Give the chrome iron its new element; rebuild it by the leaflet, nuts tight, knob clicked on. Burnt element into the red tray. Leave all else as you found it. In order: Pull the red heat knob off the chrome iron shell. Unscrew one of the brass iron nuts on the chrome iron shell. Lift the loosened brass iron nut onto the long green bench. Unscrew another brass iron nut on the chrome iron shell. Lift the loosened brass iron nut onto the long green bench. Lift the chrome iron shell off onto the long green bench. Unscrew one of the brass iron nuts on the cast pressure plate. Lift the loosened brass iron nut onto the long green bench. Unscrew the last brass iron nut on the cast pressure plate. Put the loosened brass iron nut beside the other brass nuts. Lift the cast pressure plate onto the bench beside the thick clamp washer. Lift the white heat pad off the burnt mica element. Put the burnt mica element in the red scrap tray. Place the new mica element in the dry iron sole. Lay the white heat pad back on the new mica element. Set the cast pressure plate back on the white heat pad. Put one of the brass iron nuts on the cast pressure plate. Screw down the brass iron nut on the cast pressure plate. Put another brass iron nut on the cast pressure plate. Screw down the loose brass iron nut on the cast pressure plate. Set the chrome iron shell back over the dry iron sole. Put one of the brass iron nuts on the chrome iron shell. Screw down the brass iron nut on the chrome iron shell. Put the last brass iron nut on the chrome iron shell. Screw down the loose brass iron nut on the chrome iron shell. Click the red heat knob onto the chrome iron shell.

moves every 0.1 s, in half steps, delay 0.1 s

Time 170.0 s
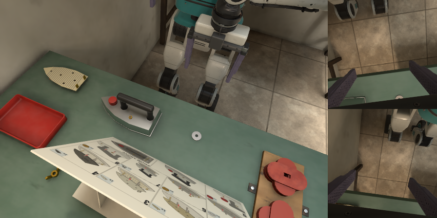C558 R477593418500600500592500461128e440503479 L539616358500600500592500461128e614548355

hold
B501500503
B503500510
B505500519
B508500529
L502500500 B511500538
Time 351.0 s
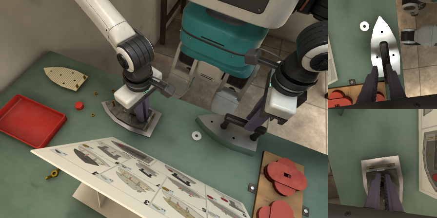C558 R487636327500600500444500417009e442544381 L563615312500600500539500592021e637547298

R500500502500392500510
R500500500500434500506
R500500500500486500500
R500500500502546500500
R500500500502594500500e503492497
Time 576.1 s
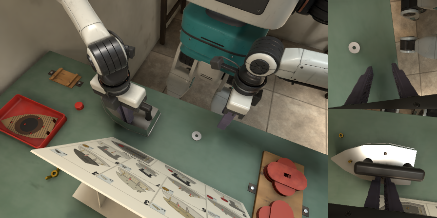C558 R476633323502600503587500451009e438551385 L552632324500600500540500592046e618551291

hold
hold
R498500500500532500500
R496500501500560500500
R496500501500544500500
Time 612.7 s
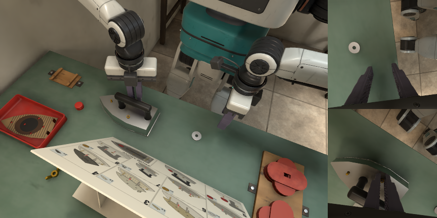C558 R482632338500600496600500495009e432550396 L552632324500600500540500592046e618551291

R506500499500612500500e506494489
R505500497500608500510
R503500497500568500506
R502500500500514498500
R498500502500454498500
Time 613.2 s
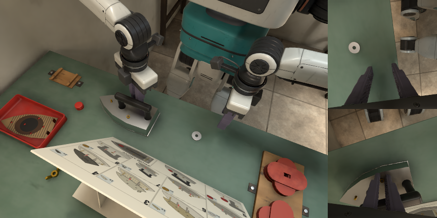C558 R483632338496600498566501425019e434550392 L552632324500600500540500592046e618551291

R495500503500408500500
R495500503500388500500e491498516
R494500501500392500492
R496500501500432500500
R498500500500476500500
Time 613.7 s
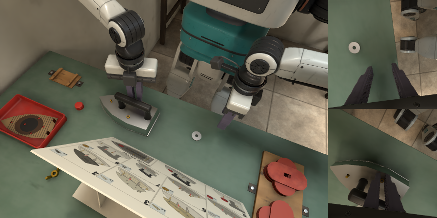C558 R482632339500600496600500498011e432550396 L552632324500600500540500592046e618551291

hold
R500500500500508502500
R502500500500550502490
R504500499500594500500
R505500497500612500500e507494486
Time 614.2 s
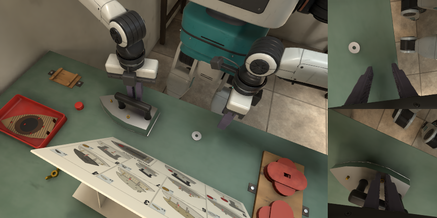C558 R482632338499600496597500476010e432550395 L552632324500600500540500592046e618551291

R505500497500608500510
R503500497500566500505
R502500500500514498500
R498500500500454498500
R497500503500408500500
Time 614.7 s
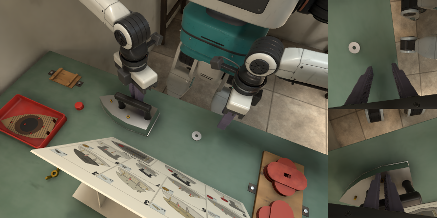C558 R483632338497600497570500429016e434550393 L552632324500600500540500592046e618551291

R495500503500388500500e491498516
R494500501500392500492
R496500501500432500500
R498500500500476500500
hold
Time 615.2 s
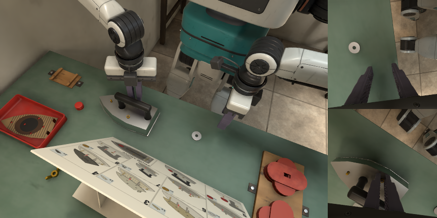C558 R482632338500600496600500502010e432550396 L552632324500600500540500592046e618551291

R500500500500508500497
R502500500500550500497
R504500499500594500497
R505500497500614500497e507492486
R505500497500608500506
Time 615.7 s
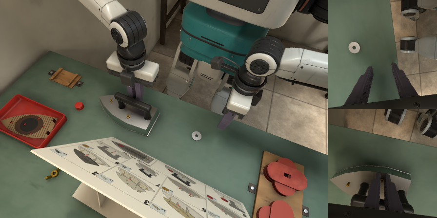C558 R482632338498600496590500456009e432551395 L552632324500600500540500592046e618551291

R503500497500566500500
R502500500500514500500
R498500502500454500500
R497500503500408500500
R494500501500388500500
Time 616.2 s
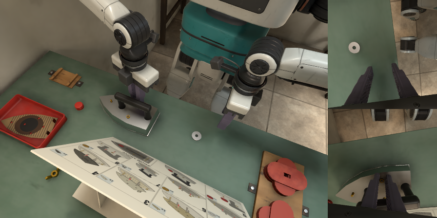C558 R483632338497600497582500443015e433550393 L552632324500600500540500592046e618551291

R494500501500392500492e491498516
R496500501500432500500
R498500500500476500500
hold
R500500500500508500500
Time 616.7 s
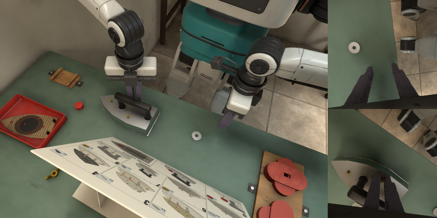C558 R482632338500600496600500503010e432550396 L552632324500600500540500592046e618551291

R502500500500550500500
R504500499500594500496
R505500497500614500500e507494486
R505500497500608500510
R503500497500566500506
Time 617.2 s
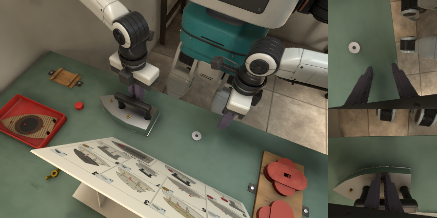C558 R483632338497600497578500438009e433550394 L552632324500600500540500592046e618551291

R502500500500522498500
hold
hold
hold
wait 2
R498500500500450500500
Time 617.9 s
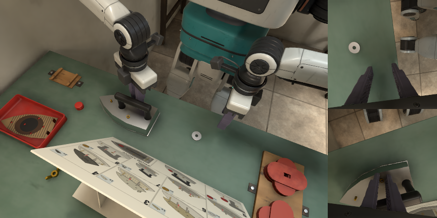C558 R483632338497600497565500424015e434550393 L552632324500600500540500592046e618551291

R495500503500402500500
R493500504500386500500e491498516
R494500501500392502492
R496500501500432502500
R498502500500476500500
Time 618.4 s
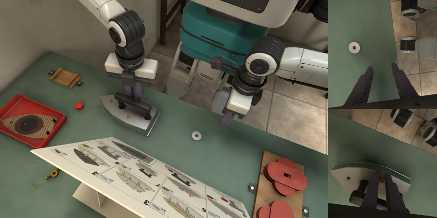C558 R482632338500600496600500492015e432550395 L552632324500600500540500592046e618551291

hold
hold
hold
R500500500500510500500
R502500500500550500496
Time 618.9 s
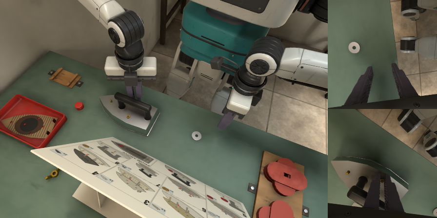C558 R482633339500600496600500503010e432550396 L552632324500600500540500592046e618551291

R504500499500594500500
R505498497500612500504e507496486
R505498497500608500510
R503498497500566500506
R502498500500514500500
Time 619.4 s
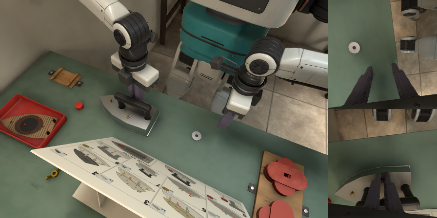C558 R483633338497600497572500431009e434550393 L552632324500600500540500592046e618551291

R498500502500454500500
R495500503500408498500e495496513
R495500503500390498500
R494500501500396500500
R496502501500434500500
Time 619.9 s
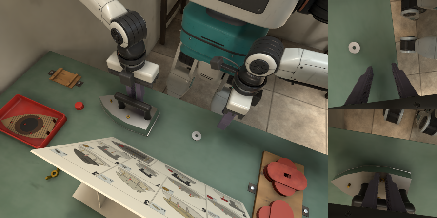C558 R482632338499600496596500472015e432550395 L552632324500600500540500592046e618551291

R498500500500474500485
R500500500
hold
hold
hold
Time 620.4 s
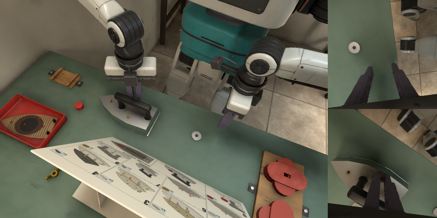C558 R482633339500600496600500502010e432551396 L552632324500600500540500592046e618551291

hold
R500500500500534500500
R502500500500560500500
R502500502500544500500
hold
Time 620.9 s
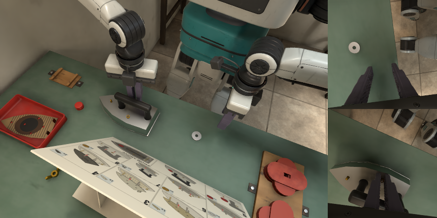C558 R482633338499600496598500480009e432551395 L552632324500600500540500592046e618551291

hold
hold
R502500500500532500500
R504500499500560500500e508490488
R502500500502544500500
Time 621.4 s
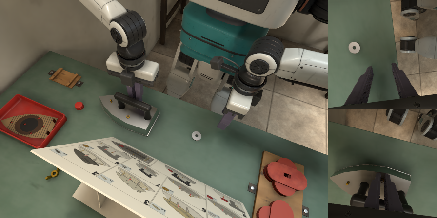C558 R482633338499600496593500464009e432551395 L552632324500600500540500592046e618551291

hold
R500500500500502500500
hold
hold
R502500500500532500500
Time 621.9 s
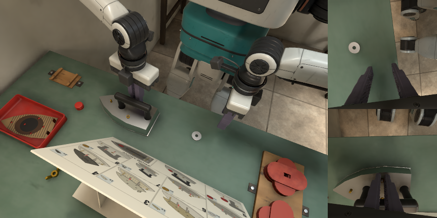C558 R482633338498600497584500446009e433549394 L552632324500600500540500592046e618551291

R504500499500560500500
R504500499500544500500
R502500500
hold
hold
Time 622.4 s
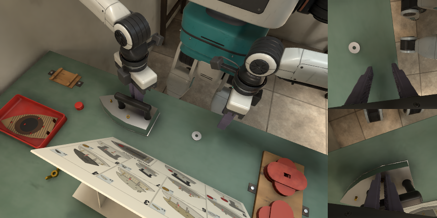C558 R483633338496600497565500424009e434550393 L552632324500600500540500592046e618551291

R502500500500500500510
R502500500500500500506
hold
hold
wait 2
R498500500500474500500
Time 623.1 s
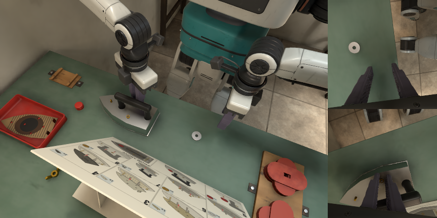C558 R483633338496600497565500424015e434550392 L552632324500600500540500592046e618551291

R497500503500426500500
R495500503500396500500
R492500502500388500500
R494500501500412500500e494498511
R498498500500456500500
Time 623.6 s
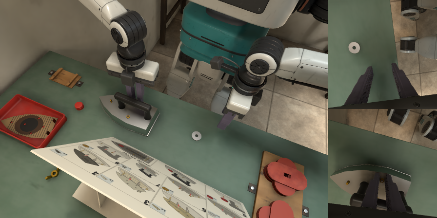C558 R482633338499600496598500482015e432551395 L552632324500600500540500592046e618551291

R500498500500488500485
hold
hold
hold
hold
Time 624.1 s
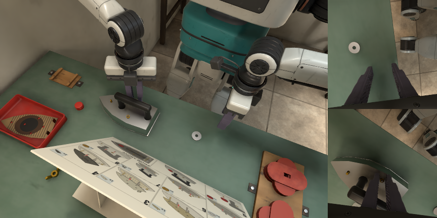C558 R482632339500600496600500502015e432550396 L552632324500600500540500592046e618551291

hold
hold
hold
R502500500500532500500
R502500500500560500500
R502500500500544500500
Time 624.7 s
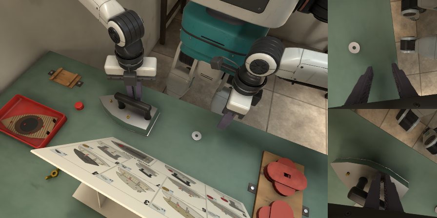C558 R482632339500600496600500492009e432550396 L552632324500600500540500592046e618551291

hold
hold
hold
R502500500500532500500
R504500499500560500500
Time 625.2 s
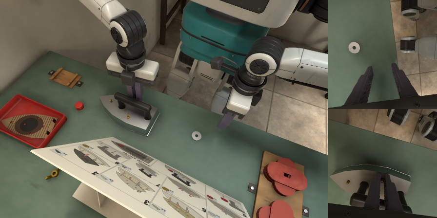C558 R482632338499600496596500473009e432550395 L552632324500600500540500592046e618551291

R502500500500544500500
hold
hold
hold
R502500500502532500500e505492493
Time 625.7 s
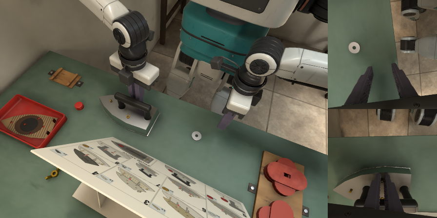C558 R482632338497600496584500446009e433551394 L552632324500600500540500592046e618551291

R503500497502560500500
R502500498500544500500
R502500500
hold
hold
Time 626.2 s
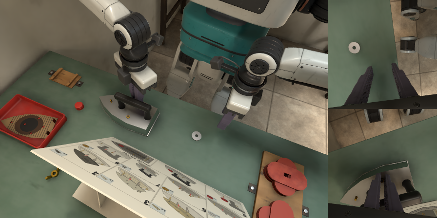C558 R483632338497600498565500424009e434550392 L552632324500600500540500592046e618551291

R502500500500500500510
R502500500500500500506
hold
hold
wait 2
R498500500500474500500
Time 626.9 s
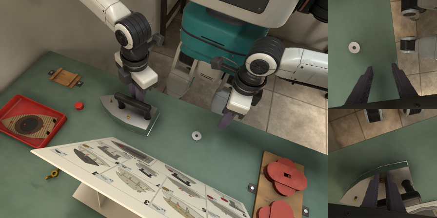C558 R483632338496600497565500424015e434550392 L552632324500600500540500592046e618551291

R495500503500428500500
R495500503500396500500
R494500501500388500500
R496500501500412500500e494498511
R498500500500456500500
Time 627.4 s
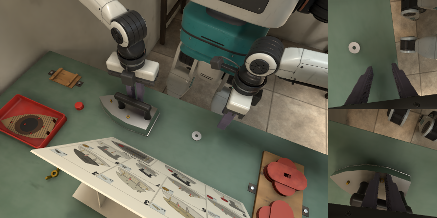C558 R482632339499600496598500482015e432551395 L552632324500600500540500592046e618551291

R498500500500488500485
hold
hold
R500500500
hold
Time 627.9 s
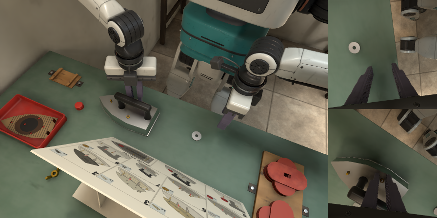C558 R482632339500600496600500502014e432550396 L552632324500600500540500592046e618551291

hold
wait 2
R502500500500532500500
R504500499500560500500
R502500500500544500500
hold
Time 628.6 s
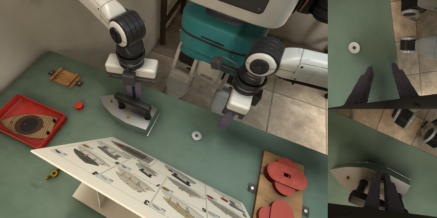C558 R482632339499600496598500479009e432550395 L552632324500600500540500592046e618551291

hold
hold
R502500500500532500500
R504500499500560500500
R502500500500544500500
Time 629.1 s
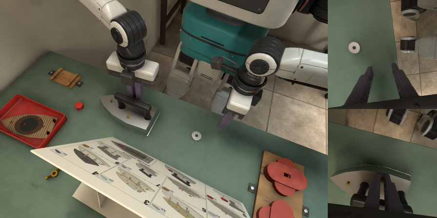C558 R482632339498600496593500464009e433550395 L552632324500600500540500592046e618551291

Re500492500
hold
R500500500500502500500
hold
hold
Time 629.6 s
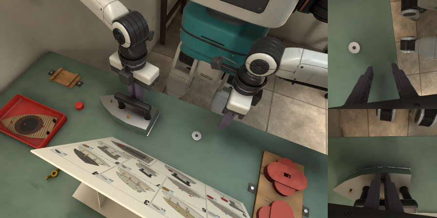C558 R483632338498600496585500447010e433550394 L552632324500600500540500592046e618551291

R502500498500534500500
R503500497500560500500
R502500498500544500500
R502500500
hold
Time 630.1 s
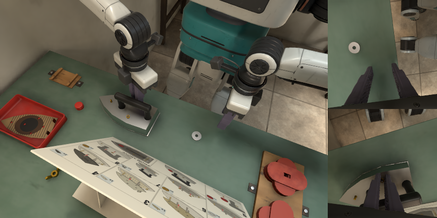C558 R483632338496600497566500425010e434550393 L552632324500600500540500592046e618551291

hold
R502500500500500500510
R502500500500500500505
hold
hold
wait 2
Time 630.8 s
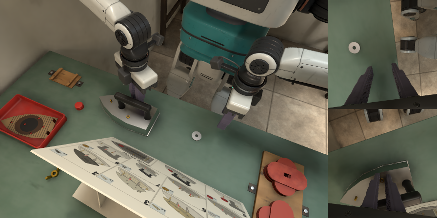C558 R483632338496600497565500424015e434550392 L552632324500600500540500592046e618551291

hold
hold
R498480500
R498460500
R500448500
R500446500
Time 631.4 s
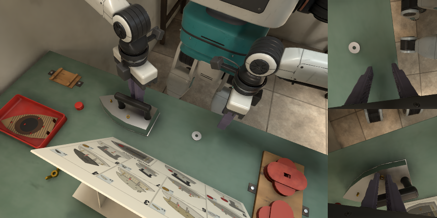C558 R483627338496600497565500424015e434548393 L552632324500600500540500592046e618551291

R500446500
R498448500502502500530
R487450499502508498500
R473460500500518498500e495476524
R451480500500530498500
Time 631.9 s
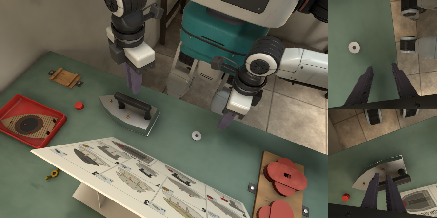C558 R481612338497600497562500421015e434542395 L552632324500600500540500592046e618551291

R433500502500542498500
R419510503502550498500
R413516503502554498500
R412532501500554498500
R416548500500552500500
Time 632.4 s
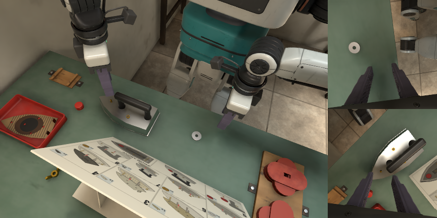C558 R461614338499600499522499403045e429542406 L552632324500600500540500592046e618551291

R419558503502552500500
R420560501500550498500
R423560502500548498500
R429556501500544500500e497516505
R447544501500534502500e498510502
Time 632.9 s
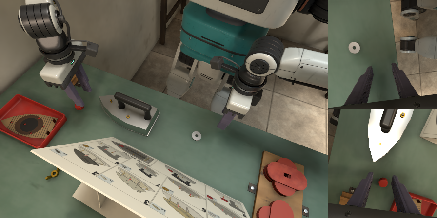C558 R439630339501600500474500403045e426550412 L552632324500600500540500592046e618551291

R465528499500522500500
R482514500500510500500
hold
hold
hold
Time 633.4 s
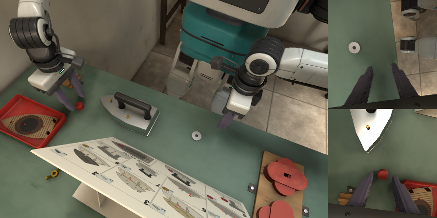C558 R432635339501600501461501408045e426553412 L552632324500600500540500592046e618551291

hold
hold
R502512500
R502524500
R500530498500502500500
R500526500
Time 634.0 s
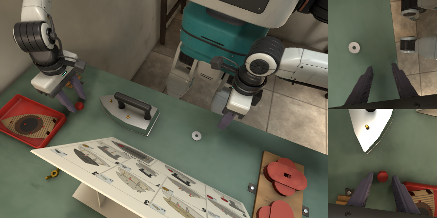C558 R432638339500600500461500408045e426554412 L552632324500600500540500592046e618551291

R500516500
hold
hold
R500500500500500500460
R500500502500500500460
R500500502500500500460
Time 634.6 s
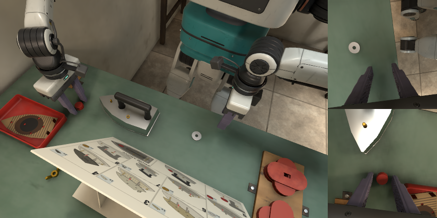C558 R432641339500600500460500408045e426555411 L552632324500600500540500592046e618551291

R500500500500500500465
hold
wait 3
R500496500
R502488500
R514464499
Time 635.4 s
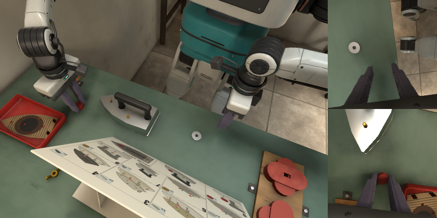C558 R432641339500600500461500408026e426555411 L552632324500600500540500592046e618551291

R531438499
R559424499
R584420500500502500500
R594418500
R590426501e513456477
